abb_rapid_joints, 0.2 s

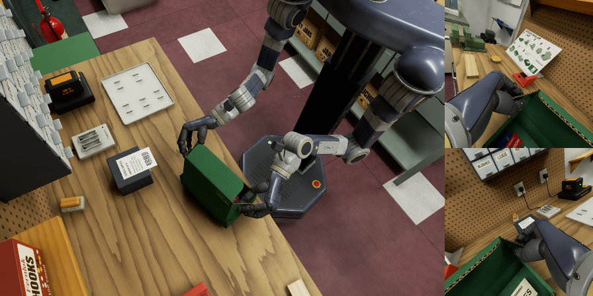R joints 6 11 -28 108 -31 -59 103, 575 -119 1036, 75 44 -50, 54 -84 5, 0, tips 15 39 124, 21 53 125, 4 53 126, -12 54 121, -28 49 109. L joints -12 10 -12 108 -37 -61 106, 568 113 1037, 77 -40 -50, -49 -87 -5, 0, tips 15 -38 124, 21 -52 126, 4 -53 125, -13 -54 121, -27 -49 109. Torso joints 641. Base. Camera 827 245 1899, -35 -32 -88, -73 68 5
T_ROB_R: MoveAbsJ [6.4,10.9,-27.7,108.4,-30.7,-58.5,102.7], vmax, fine, tool0;
T_ROB_R: g_MoveTo 0.0;
T_ROB_R: Set_thumb [15.3,39.1,124.2];
T_ROB_R: Set_index [20.7,52.9,125.0];
T_ROB_R: Set_middle [4.2,53.1,125.6];
T_ROB_R: Set_ring [-12.5,54.0,121.3];
T_ROB_R: Set_little [-28.1,49.2,109.4];
T_ROB_L: MoveAbsJ [-11.7,10.1,-11.8,108.5,-37.4,-61.2,105.9], vmax, fine, tool0;
T_ROB_L: g_MoveTo 0.0;
T_ROB_L: Set_thumb [15.4,-38.1,123.7];
T_ROB_L: Set_index [20.8,-51.6,125.9];
T_ROB_L: Set_middle [3.6,-52.9,125.5];
T_ROB_L: Set_ring [-12.6,-54.4,121.3];
T_ROB_L: Set_little [-27.2,-49.0,109.2];
Set_torso [640.8];
Set_base [0.0,0.0,0.0];

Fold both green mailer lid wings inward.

T_ROB_R: MoveAbsJ [3.1,9.1,-28.9,107.4,-38.8,-58.7,113.5], vmax, fine, tool0;
T_ROB_R: Set_thumb [15.8,48.3,120.7];
T_ROB_R: Set_index [21.0,48.1,123.9];
T_ROB_R: Set_middle [4.6,49.3,123.7];
T_ROB_R: Set_ring [-12.2,53.2,121.4];
T_ROB_R: Set_little [-28.0,49.2,109.4];
T_ROB_L: MoveAbsJ [-15.1,8.9,-13.5,106.8,-45.5,-62.0,117.0], vmax, fine, tool0;
T_ROB_L: g_MoveTo 0.6;
T_ROB_L: Set_thumb [16.1,-46.4,120.6];
T_ROB_L: Set_index [20.9,-45.5,123.4];
T_ROB_L: Set_middle [3.9,-50.9,123.9];
T_ROB_L: Set_ring [-12.6,-52.8,121.3];
